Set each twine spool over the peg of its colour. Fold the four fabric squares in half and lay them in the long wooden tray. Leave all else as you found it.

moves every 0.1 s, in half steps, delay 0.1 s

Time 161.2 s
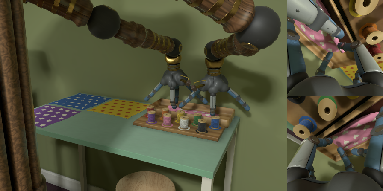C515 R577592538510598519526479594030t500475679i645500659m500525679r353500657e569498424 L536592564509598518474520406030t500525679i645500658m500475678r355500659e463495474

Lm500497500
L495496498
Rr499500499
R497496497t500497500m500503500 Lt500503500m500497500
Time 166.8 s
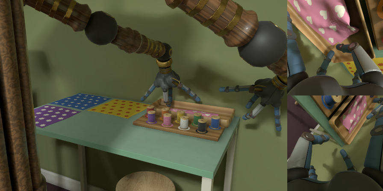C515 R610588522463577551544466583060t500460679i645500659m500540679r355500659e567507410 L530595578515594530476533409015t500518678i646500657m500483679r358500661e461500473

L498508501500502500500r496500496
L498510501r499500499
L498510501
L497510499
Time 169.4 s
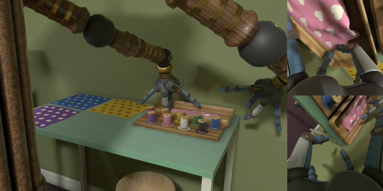C515 R610588522463577551544466583060t500460679i645500659m500540679r355500659e567507410 L530601579515594531475534409014t500516678i646500658m500483679r354500657e459502477

L497500503502500499500
L498500505504500499500t500505502
L497500508505500496500
L497500508505500496500t500505502
L497500510506500498500
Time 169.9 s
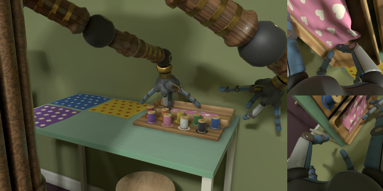C515 R610588522463577551544466583060t500460679i645500659m500540679r355500659e567507410 L531601580516593533476536410015t500517678i646500658m500483679r354500657e458503477

L497502510506500498500t500504502
L497502510507500495500t500503502
L497502510507500495500
L497502510505500496500
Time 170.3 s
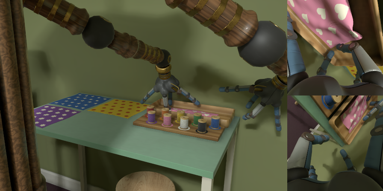C515 R610588522463577551544466583060t500460679i645500659m500540679r355500659e567507410 L531600582518591536476540411016t500518679i646500658m500482679r354500657e458504477

L497502510505500496500
L497502508506500498500
L497502508506500498500
L497502508506500498500
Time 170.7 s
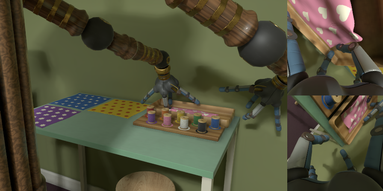C515 R610588522463577551544466583060t500460679i645500659m500540679r355500659e567507410 L531600585520590539477543413015t500517679i646500658m500482679r354500657e457505476

Lt500504503
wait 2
Lt500505502
hold
R497494499t500501500i501500499m500499500r499500499 L496498500t500507502m500498500
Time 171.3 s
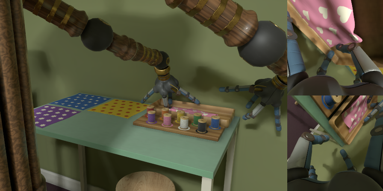C515 R610588522463577551544466583060t500460679i645500659m500540679r355500659e567507410 L531600586521589541478546414014t500517679i646500658m500482679r354500657e457506476

R496490500499500498500t500504499i499500500m500494498r501500500 L496492500t500508502
R492484501496500495500t500503500i501500499m500497500r499500499e509486501 L495482498t500509502m500497500
R488478503493498492500t500504498i501500499m500494498r499500499 L494470496499498498500e511486496
R485470506492498490500t500500501i504500496m500501501r495500496 L492460497t500502499m500497500
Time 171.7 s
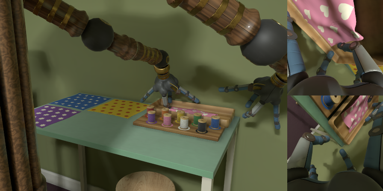C515 R609586522465580549543467584053t500463678i642500661m500537678r358500662e568506409 L531598586521589541478546414025t500525681i646500658m500480679r354500657e458506475

R481470507492498490500t500501500m500499500 L490456496498500501500t500498498
R479474506491498488500t500504499i501500499m500494498r499500499 L490460496m500497500
R480476508491498488500t500502500i504500496m500498501r499500498 L488464498496500501500
R477482511489498489500t500503501m500498501r499500499 L484470498t500501500m500497500
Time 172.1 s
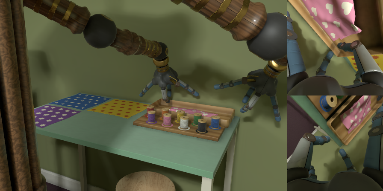C515 R606580524471585543539469587047t500466678i641500662m500533677r355500659e570502406 L529590585521589540478544413027t500524679i646500658m500478679r354500657e461502470

R468488517489496489500t500498501m500502501 L477474501496500501500
R457490521489496489500t500504499i503500497m500494498r502500502 L465476503495500504500t500503500m500497500
R448490525487498488500t500502500i505500495m500499500r500500501e505478530 L452476508493500505500e507486506
R437490531485498489500t500504500m500497501e505474541 L440478511493498503500t500503500m500497500e506486509
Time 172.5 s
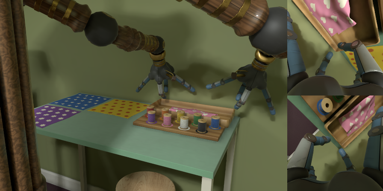C515 R599578528478591535535473590044t500468678i640500663m500531677r355500658e572499407 L524584586519591537477541412031t500526679i646500658m500475679r354500658e462501468

R429490537485496489500t500499501m500502501r499500499e503478551 L431478515491498504500e503490512
R423492539483496490500t500504499i505500496m500494498r501500501e498480561 L424480515491500506500t500503500m500496500e500494517
R421494540482498488500t500501500i506500495m500499500r499500499e494480567 L419482517490500506500e498494522
R422494542485498489500t500504501m500497501e489482571 L419484517490500506500t500503500m500496501e498492529
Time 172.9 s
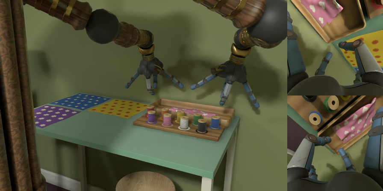C515 R584577535486596523531482593039t500470678i641500662m500529677r356500660e573494416 L508580589517593531476535409038t500529679i646500658m500472678r354500658e463499468

R423494539486498491500t500503501m500498502e486484574 L419486519490500506500m500498500e495492532
R429494537486498493500m500497501e482486574 L425488517491500506500t500503500m500497500e494494535
R435496532487498494500t500504498m500494498r499500499e480490568 L431492517491498506500e494496535
R441498530490498497500t500501500m500498500r498500498e478494563 L435496515491498504500t500503500m500497500e493498537
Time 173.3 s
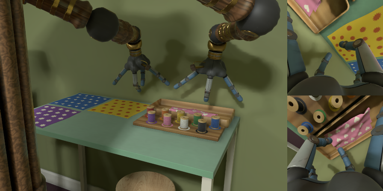C515 R566577545493599511529492595032t500474679i646500658m500526679r356500660e570489433 L490578593512596524475526407045t500532679i646500658m500468679r354500658e462497474

R446498528492498497500e478494558 L439498514491500504500e491498538
R448500527492500497500t500499501r497500497e473496558 L441500513491500506500t500503500m500497500e490498539
R448504527491500499500e470500559 L439504514491500506500e487500542
R446508528491498499500e467502558 L437506514491500506500t500503500m500497500e485502545
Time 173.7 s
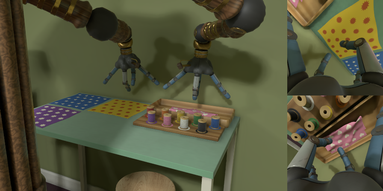C515 R557577550494600505528496596031t500475679i646500658m500526679r357500660e566488442 L478578596510598518474520405050t500535679i646500658m500466679r354500658e461497478

R446510528493500498500r496500496e465502559 L437508514490500506500e484502545
R448512527493500498500e464502555 L438510516491500506500t500503500m500497500e482502546
R452512526493500498500e460504557 L439510514491500504500
R453512523494500500500e461506552 L441510513491500504500t500502500m500497500
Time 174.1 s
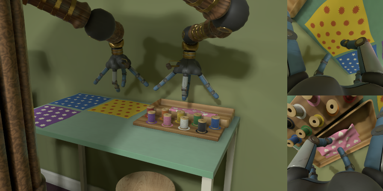C515 R544581557495600498528503596031t500475679i646500658m500526679r357500660e558489456 L463581599506599510473511404056t500538679i646500658m500462679r354500658e457498488

R455512522494498500500e460504550 L445510513491500506500
R459512521495498498500 L449510512491498506500
R462510519495500498500 L454510510493498503500
R468510517496500500500 L459508510494500502500
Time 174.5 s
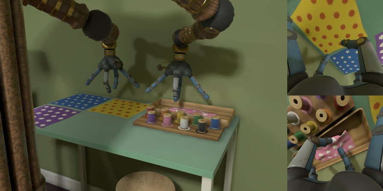C515 R536584561495600494527507596031t500475679i646500658m500526679r357500660e552489463 L453583602502600504474505404059t500539679i646500658m500460679r354500657e455498494

R473508513 L466506507494500502500
R480506508498500501500 L474506504496500501500
R487504505 L482504503498500501500
R490500502 L487500501
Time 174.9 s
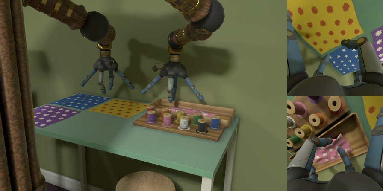C515 R531586564495599491527510596031t500475679i646500658m500526679r357500660e547490468 L447585603501600501473501404059t500539679i646500658m500460679r354500658e451499498

hold
hold
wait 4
L499500498
hold
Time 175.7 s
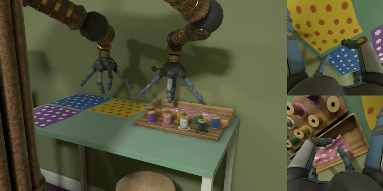C515 R531586564495599491527510596031t500475679i646500658m500526679r357500660e546490469 L446585603501600501474501404059t500539679i646500658m500460679r354500658e451500499

hold
hold
R497510499499500498500
R498524501
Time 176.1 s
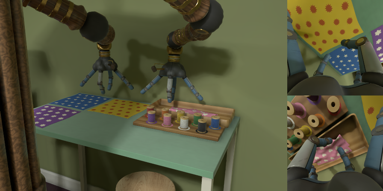C515 R531586564495600491527510596031t500475679i646500658m500526679r357500660e546490469 L446585603501600501474501404059t500539679i646500658m500460679r354500658e451500499

R496532501
R494534502500500500500
R496534501e471510520
R496534500499500498500
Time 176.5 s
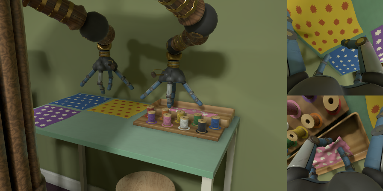C515 R531594565495599491527510596031t500475679i646500658m500526679r357500660e542493471 L446585603501600501474501404059t500539679i646500658m500460679r354500658e451500499

R496530500
R496526500
R497512499
L497498499
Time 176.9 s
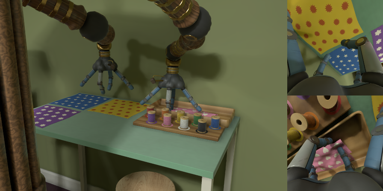C515 R530601565496599490527511596031t500475679i646500658m500526679r357500660e538496473 L446585603501600501474501404059t500539679i646500658m500460679r354500658e451499499

hold
hold
Rt500503500m500496500r497500497
Rt500505500m500494500
Rt500505500
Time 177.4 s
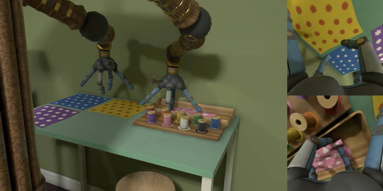C515 R530601565496599490527511596030t500475679i646500658m500525679r357500660e538496473 L446585603501600501474501404059t500539679i646500658m500460679r354500658e451499499

Rt500505500m500494500r497500497
Rt500505500m500494500
R497498499t500505500m500494500
Rt500505500m500493499
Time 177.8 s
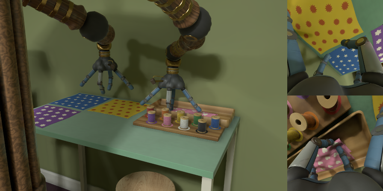C515 R530601565496599490527511596015t500482679i646500658m500517680r358500661e538496473 L446585603501600501474501404059t500539679i646500658m500460679r354500658e451499499

Rt500506500m500493499
Rt500506500m500493499
Rt500506500m500494500
Rt500506500m500494501
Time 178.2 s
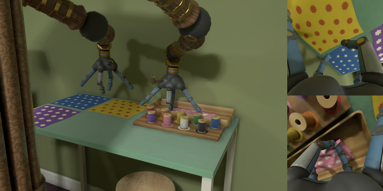C515 R530601565496599490527511596001t500489679i646500658m500510679r358500661e538496473 L446585603501600501474501404059t500539679i646500658m500460679r354500658e451499499

Rt500506499m500493501
Rt500509499m500492499
Rm500491497
Rt500511494i498500502m500486494r498500498
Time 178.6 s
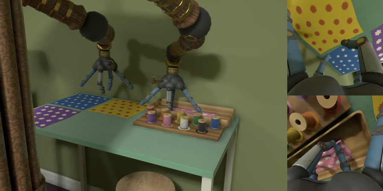C515 R530601565496599490527511596000t500490682i646500658m500508683r358500661e538496473 L446585603501600501474501404059t500539679i646500658m500460679r354500658e451499499

Rt500514491i493500506m500479490r503500502
Ri490500508r506500505
Ri491500507r507500505
Ri492500506r505500503
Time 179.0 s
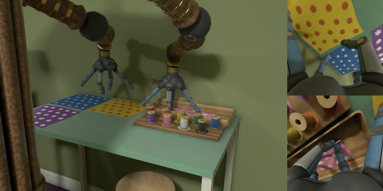C515 R530601565496599490527511596000t500488683i640500663m500506682r364500666e538496473 L446585603501600501474501404059t500539679i646500658m500460679r354500658e451499499

Ri492500506r504500503
Ri492500505r507500504
Ri493500504r507500505
Rr504500502
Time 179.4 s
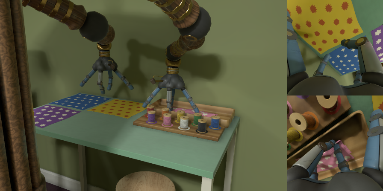C515 R530601565496599490527511596000t500488683i630500670m500506682r369500670e538496473 L446585603501600501474501404059t500539679i646500658m500460679r354500658e451499499

Ri494500503r503500502
R496492495i493500504r498500499
R495488493502500499500
R497484493504500499500i495500502
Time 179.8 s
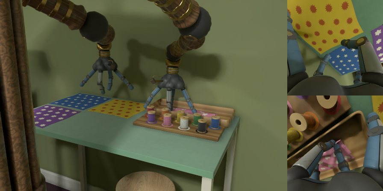C515 R530600565496599490527511596000t500488683i623500674m500506682r378500675e538496473 L446585603501600501474501404059t500539679i646500658m500460679r354500658e451499499

R494482491504500499500t500515491m500484492
R494482491504500499500t500513493m500488494r496500498
R494484490506500498500t500512494i502500499m500490495r495500496
R494484490506500498500i506500497r494500496
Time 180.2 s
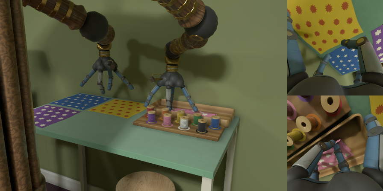C515 R530597564497600493527507596000t500488683i618500676m500506682r372500672e543495469 L446585603501600501474501404059t500539679i646500658m500460679r354500658e451499499

R492484490504500499500i508500496r497500497
R494484491504500499500r500500499
R494486491506498498500m500489495r500500499e512494491
R494488490t500513493r504500502e510492494
